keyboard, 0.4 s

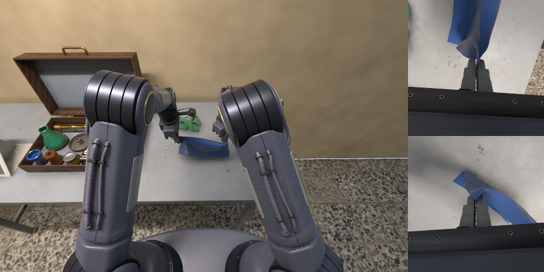R 89 627 479, 0 100 0, -77 0 -64, 2. L -116 626 477, 8 100 0, 1 0 -100, 2. Base. Head 0 52. Camera 801, 0 79 62, 100 0 0

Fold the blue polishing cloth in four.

R> f25 s40 x2 L> f25 s40 x2
